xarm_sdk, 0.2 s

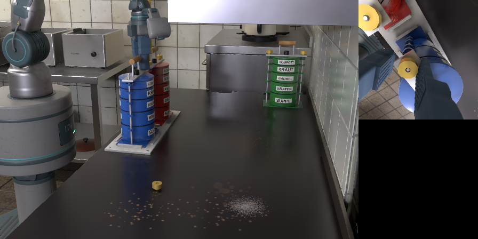R 481 -93 239, 4 -6 -100, 58 -81 7, 33. Base. Camera 770 -1426 505, -12 94 -32, 99 13 0
arm.set_servo_cartesian([481.4, -93.1, 238.6, 176.0, 0.1, 35.7])
arm.set_gripper_position(313)
base.move(0.0, 0.0, 0.0)

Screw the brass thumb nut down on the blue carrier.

arm.set_servo_cartesian([486.3, -87.2, 238.4, 176.1, 0.1, 65.7])
base.move(0.0, 0.2, 0.0)
